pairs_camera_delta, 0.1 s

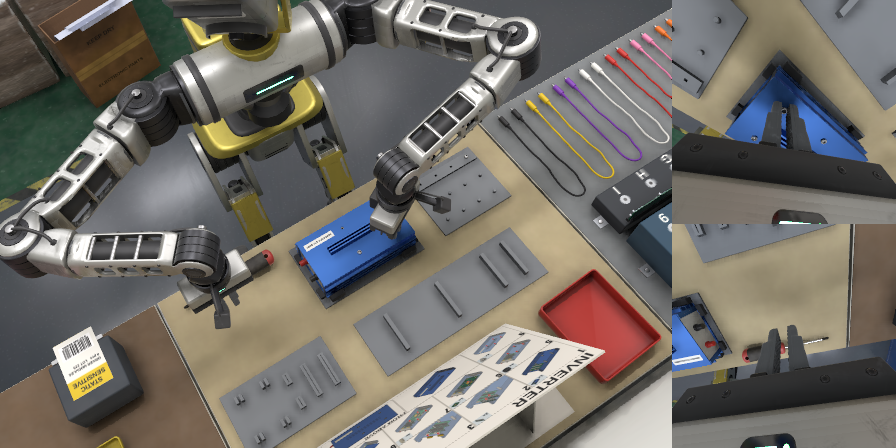R -192 139 1111, 7 46 89, -85 50 -19, 11. L 113 10 1210, 6 46 88, -48 79 -38, 8. Base. Camera 1155, -7 -46 -89

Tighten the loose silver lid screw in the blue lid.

R: position x=+0 y=+0 z=+1 | L: position x=+1 y=+0 z=+0 rotation rx=+1.6 ry=+13.0 rz=+24.2 grip=-8 | base forward=+0 left=+0 turn_left=+0.0
